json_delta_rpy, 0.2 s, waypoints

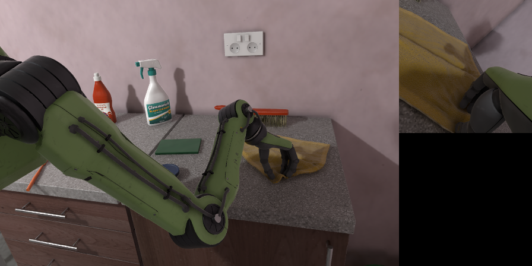R 513 -429 887, -9 -16 -98, 74 -67 5, 23, tips 13 26 124, 21 65 126, 4 64 125, -12 62 122. Camera -194 -576 1361, 79 43 -43, 43 -90 -9

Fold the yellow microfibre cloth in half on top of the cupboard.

{"arm": {"position": {"x": 1.5, "y": -3.6, "z": -4.1}, "rotation": {"roll": 0.0, "pitch": 0.1, "yaw": 0.0}, "grip": 0.14, "thumb": {"thumb_x": 2.0, "thumb_y": 5.1, "thumb_z": 0.0}, "index": {"index_x": 0.0, "index_y": -6.1, "index_z": 0.0}, "middle": {"middle_x": 0.0, "middle_y": -5.0, "middle_z": 0.0}, "ring": {"ring_x": 0.0, "ring_y": -6.0, "ring_z": 0.0}}}
